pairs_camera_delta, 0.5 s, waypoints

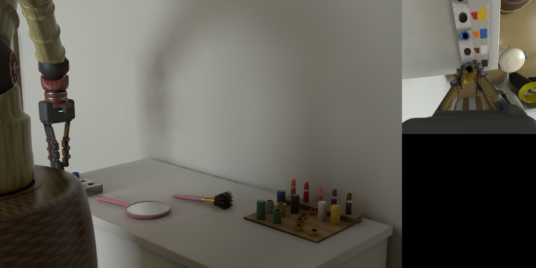R -412 78 1645, 2 98 20, -77 14 -62, 18. Base. Camera 477, -1 -98 -21

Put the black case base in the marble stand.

position x=+0 y=+10 z=+2 rotation rx=+0.2 ry=-12.5 rz=-2.5 grip=-8 | base forward=+0 left=+0 turn_left=+0.0
